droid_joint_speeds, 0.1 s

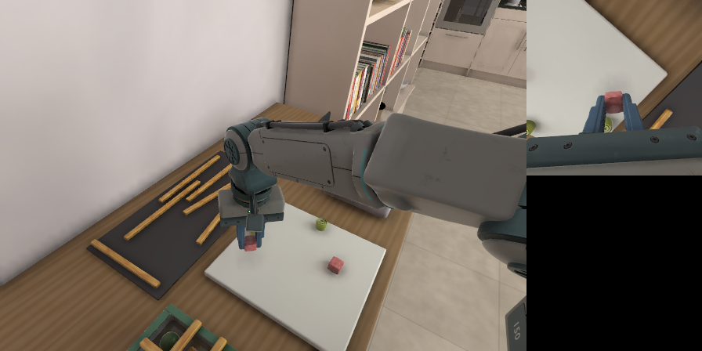R joints -36 56 -53 82 46 66 26, 655 53 69, 0 0 -100, 77 64 0, 22. Torso joints 545. Base. Camera 458 387 537, 37 -70 -62, -87 -49 4

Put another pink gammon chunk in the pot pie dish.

[0.21, -0.15, -0.15, 0.34, 0.03, -0.06, -0.18, 0.82, 0.000, 0.000, 0.000, 0.00]
